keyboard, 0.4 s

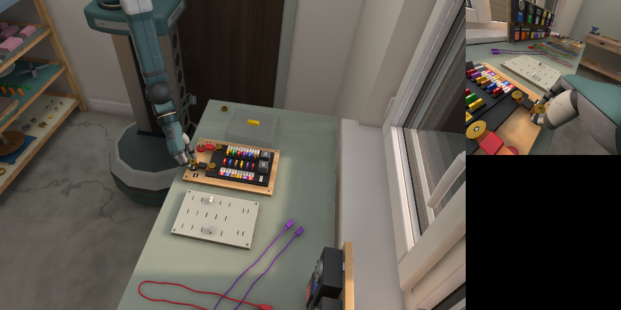R -132 789 708, 42 91 -3, -7 0 -100, 13, tips 16 27 125, 15 67 126, 6 44 70. Base. Camera 1533, 0 73 68, 100 1 0

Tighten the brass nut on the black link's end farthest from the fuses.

> a1 q3 j4 thumb -1 0 0 middle 0 -1 2
